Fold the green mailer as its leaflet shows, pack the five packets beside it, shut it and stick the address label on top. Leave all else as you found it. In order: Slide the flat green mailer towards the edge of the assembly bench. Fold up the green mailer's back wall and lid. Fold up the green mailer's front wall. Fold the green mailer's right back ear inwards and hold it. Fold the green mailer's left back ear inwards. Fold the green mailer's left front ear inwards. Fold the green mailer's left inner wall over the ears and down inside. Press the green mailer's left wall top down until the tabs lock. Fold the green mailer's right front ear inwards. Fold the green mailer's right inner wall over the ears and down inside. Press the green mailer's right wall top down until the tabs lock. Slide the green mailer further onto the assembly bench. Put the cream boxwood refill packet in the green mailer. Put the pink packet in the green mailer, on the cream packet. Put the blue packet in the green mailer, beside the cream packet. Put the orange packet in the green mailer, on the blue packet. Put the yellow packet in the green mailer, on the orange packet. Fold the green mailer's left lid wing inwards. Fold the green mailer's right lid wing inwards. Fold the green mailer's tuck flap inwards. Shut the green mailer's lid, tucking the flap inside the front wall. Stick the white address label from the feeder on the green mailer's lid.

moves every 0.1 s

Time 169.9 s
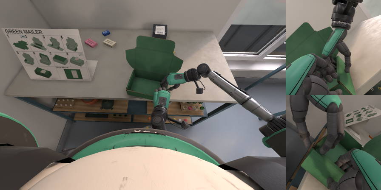C562 R537640333481598503403481512009t517541621i519566624m504564624r489562621l473564609e601578257 L529631314512587549480550416023t515472625i521434626m504434625r488434621l473432609e438602237 E502560

Rt498492503i502501501m500503502r499500501l499501500 L500508501
Rt499497501i502498500m500501501r499502501l500502500 L499510501
Rt500495501i501498500m500499500 L499511501
L499512502i500502500
hold
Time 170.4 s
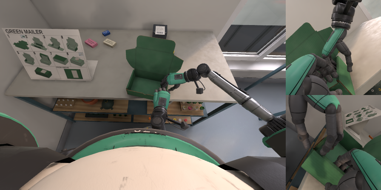C562 R537640333481598503403481512019t515530624i521565625m504564625r488564622l473566609e602578258 L529632315513586550481552417024t515472625i521432625m504434625r488434621l473432609e438602238 E502560

L499511502i500504500
Ri500499500
hold
Li501505499
Ri500499500
Rt500504500m500497500r500497500l500498500 L499510502i501506499
R500499501499500497500t500506500m500495500r500495500l500496500 L499506500498500502500
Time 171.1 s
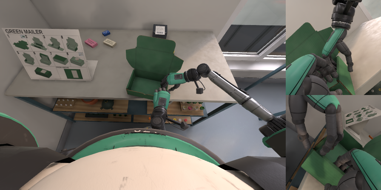C562 R537640333481598503403481512020t515529625i521564626m504564625r488564622l473566609e602578258 L529632315513585550481552417024t515472625i521432625m504434625r488434621l473432609e438602238 E502560

R498498501498501493500r500495500 L498502498499500501500
R498498501498501491500t500505500m501500500r500495500l500496500 L499501498i500507499
R498498501498500491500t500505500m500501500r500495500l500496500 L499499498t500503500i500505499m500497500r500497500l500497500
Rt500505500r500495500l500496500 L499489493t500504500i499502499m500496500r500496500l500496500
Rt499505500r500494500l500496500 L496478490499500501500t500502500i499501499m500498500r500498500l500498500
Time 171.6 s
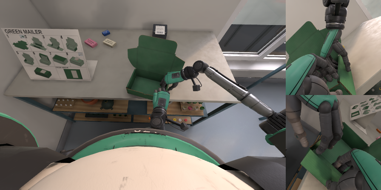C563 R537639333494600500401494513010t516537625i521564626m504562625r488556622l473560609e601576260 L528630313512586550480551416025t515474625i522436625m504432625r488432621l473430610e437602236 E502560

Rt500504498i500498499m500499499r500501500l500499500 L488473499497502501500t500506500i499492500m500494500r500494500l500494500e488499503
R500500501t501510496i500494498m500497499r500501499 L477474513494504502500t500510500i500485501m500489500r500490500l500489500
R501500506500499499500t501515493i499491497m500495498 L465470525491507503500t500511500i500485501m500489500r500489500
R502500512500498499500t501515494r500499499 L458464530490508504500t500500499i500498500m500501500r500501500l500501499
R505500519500496500500r501497499 L454459529490509504500t500502500i500499500m500499500r500499500l500500499e465486534
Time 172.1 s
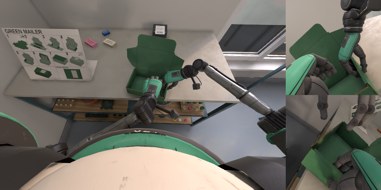C563 R537639335494600500401494512005t515541623i521562625m504560625r487557622l473558609e600576262 L514615319512591539471541413048t515484625i521422626m504422625r487421621l473420609e426600242 E502560

R507500526500494500500i500492498 L454457525490509504500t500506500i500494500m500494500r500494500l500495500e464482536
R508499530500493500500 L454456521490509504500t500510500i500490500m500490500r500490500e466479533
R509500531500493500500r500497499 L454455517491508504500e468476529
R509500531500493500500 L454454514492508504500l500497500
R508500530501493500500 L454453513492508504500t500501500l500497500
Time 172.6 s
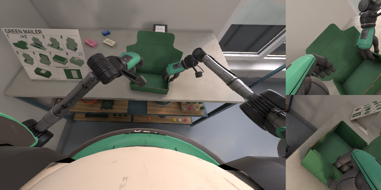C563 R542639350494600498400494500005t515541624i521561625m504560624r488557622l473558609e589574276 L490592329509597523455524414062t515492624i521415625m504415625r487414621l473414609e408588258 E502560

R506500526501494500500 L454453513492508504500
R505500521500496499500 L455454513492508504500
R504500514500497499500 L454454513492508504500
R503500509 L454454513492508504500
L454453513492508504500
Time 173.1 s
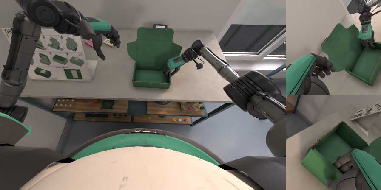C563 R544639359494600498401494492005t515541624i521562625m504559624r487557622l473558609e577569287 L466568335504600509440509420063t515492624i521414625m504415625r487414621l473412609e397574270 E502560

L456455512492507504500
R500500500 L464463510494506503500
L474473507495505502500e489474510
L486486504e490481503
L494495501
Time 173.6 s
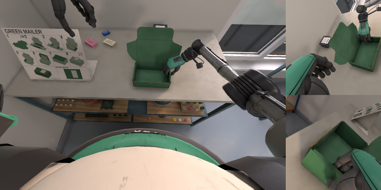C563 R544639360494600498400494492005t515541624i521562625m504559624r487557622l473558609e577568287 L450551339499600499432499426063t515492624i521414625m504415625r487414621l473412609e393560277 E502560

hold
hold
hold
hold
R500500499
hold
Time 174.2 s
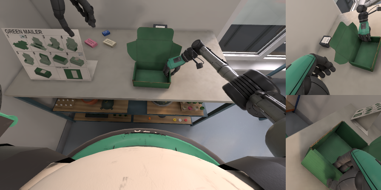C563 R544639360494600499400494492005t515541624i521562625m504559624r487557622l473558609e577568287 L450551339499600499432499426063t515492624i521414625m504415625r487414621l473412609e392560277 E502560

R500499499
Rt501513495m501496498r500498499
hold
R500500500
Rt500506498i500496499m500498499r500499500
Rt499500500i500500501m499500500r501500500
Rt500499500i500501500m499501500r500501500l500501500
Rt500499500i500502500m500502500r500502500l500502500
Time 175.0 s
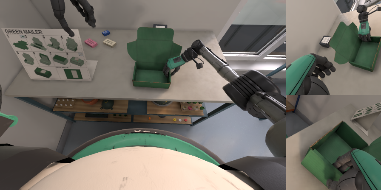C563 R544639359494600499400494492008t515539624i521563626m504560624r488557622l473559609e577569287 L450551339499600499432499426063t515492624i521414625m504415625r487414621l473412609e392560277 E502560

Rt500498499i500502499m500503500r500503500l500503500
Rt500498500i500503500m500503500r500503500l500504500
Rt500487500i500509500m500509500r500510500l500509500
Rt500487501m500508501r500510500l500510500
Ri500505500m500505501r500509500l500509500
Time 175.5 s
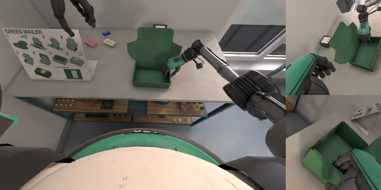C563 R544639360494600499400494492026t515529624i521571625m504568625r487566622l473568609e577569287 L450551339499600499432499426063t515492624i521414625m504415625r487414621l473412609e392560277 E502560

Rt500495500i500499500
hold
hold
R499496500
R498491500
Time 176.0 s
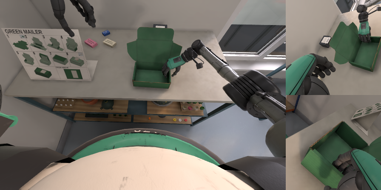C563 R544639360494600499400494492031t515524624i521570625m504569625r487571622l473573609e577569287 L450551339499600499432499426063t515492624i521414625m504415625r487414621l473412609e392560277 E502560

R498482500m500501500
R499471500
R504458498t500494500i500506500m500506500r500505500l500505500
R510448494t500488500i500511500m500511500r500511500l500510500
R520445488t500485500i500515500m500514500r500514500l500514500e535487488
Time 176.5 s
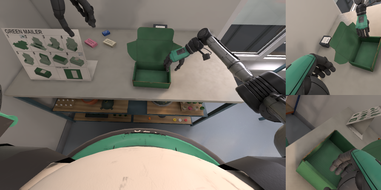C563 R545622358494600499400494492041t515519624i521575625m504575625r487575622l472577609e587567283 L450551339499600499432499426063t515492624i521414625m504415625r487414621l473412609e392560277 E502560

R531449482r500511500l500511500e539485483
R529463483e528492484
R516482491e508504491
Re493512498
Re487514500
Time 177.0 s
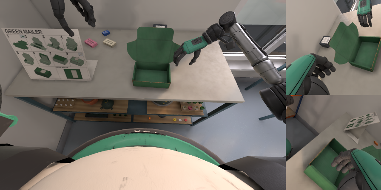C563 R555606353494600499400494492062t515509624i521586625m504585625r487586622l472588609e597565278 L449551339499600499432499426063t515492624i521414625m504415625r487414621l473412609e392560277 E502560

R502498499t500498500i500501500m500502500r500501500l500501500e490512499
R517483491t500493500i500507500m500507500r500507500l501504499e505503492
R533468483500502500500t500489500i500510500m500511500r500510500l500506498
R539465482501512501500t500491500l500507498
R536473485501523503500
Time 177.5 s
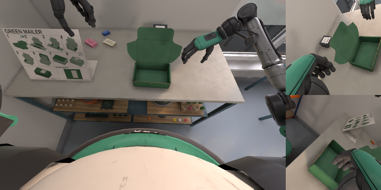C563 R566596347493600500400493499081t515499624i521595625m503595625r487595622l472594607e602567271 L450551339499600499432499426063t515492624i521414625m504415625r487414621l473412609e392560277 E502560

R534478488501529504500
R534478490502531505500 L500500500
R535478490502531505500
R535479489501530504500
R535479489501530504500
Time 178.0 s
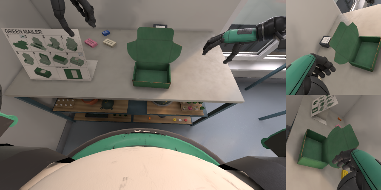C563 R583584342488599509415485550084t515497624i521596625m503596625r487596622l473595607e616563248 L450551339499600499432499426063t515492624i521414625m504415625r487414621l473412609e392560277 E502560

R534479489502530504500e515489459
R534479490502530504500e506499464
R534479490502530504500e500506468
R534479490502530504500
R534479489501530503500
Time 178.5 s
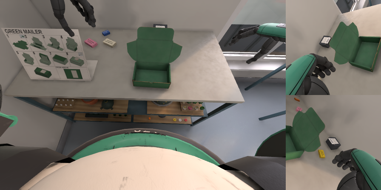C563 R601573337487597520455476586084t515497624i521596625m503596625r487596622l473595607e619563229 L450551339499600499432499426063t515492624i521414625m504415625r487414621l473412609e392560277 E502560

R535479489501530503500
R535479490501530504500
R534480490501530504500
R534480490502530504500
R534480490502531503500
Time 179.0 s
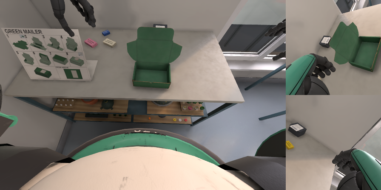C563 R619562331493595529508472596084t515497624i521596625m503596625r487596622l473595607e617566222 L450551339499600499432499426063t515492624i521414625m504415625r487414621l473412609e392560277 E502560

R534479490501531503500
R534479490501531504500
R533480491501529504500
R527484493501524503500
R520488494500518502500
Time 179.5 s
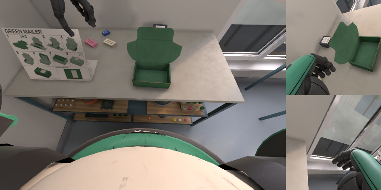C563 R636551327502594534556471578084t515497624i521596625m503596625r487596622l473595607e618564223 L450551339499600499432499426063t515492624i521414625m504415625r487414621l473412609e392560277 E502560

R511494497500510501500
R504498499
hold
hold
B501503504
B503511515
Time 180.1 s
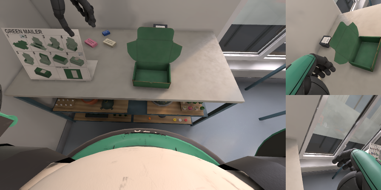C563 R639550326504594533563472573084t515497624i521596625m503596625r487596622l473595607e618563224 L450551339499600499432499426063t515492624i521414625m504415625r487414621l473412609e392560277 E502560

B505522530
B508533545
B510543557
B511550566
B511554572
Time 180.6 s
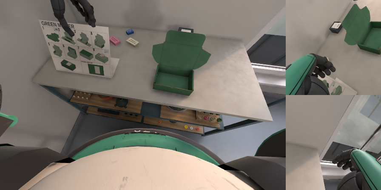C563 R639550326503594533563472573084t515497624i521596625m503596625r487596622l473595607e615563228 L450551339499600499432498426063t515492624i521414625m504415625r487414621l473412609e388560275 E502560

B511554573
B511552570
B510547564
B509539554
B507529540
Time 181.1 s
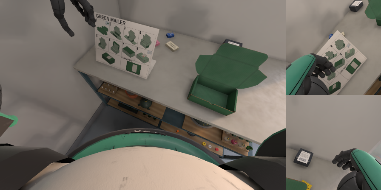C563 R639549326504594533562472573084t515497624i521596625m503596625r487596622l473595607e620563223 L450552339499600499432499426063t515492624i521414625m504415625r487414621l473412609e394560276 E502560

B505518524
B504508512
B508507513
B516513525
B525522539
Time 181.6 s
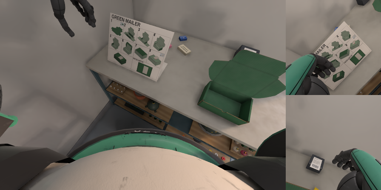C562 R638550326503594534563472573084t515497624i521596625m503596625r487596622l473595607e616564226 L449550339498600500432499426063t515492624i521414625m504415625r487414621l473412609e390560279 E502560

R492498507 B532528551
B536533559
B537534562
B535533559
B531529552
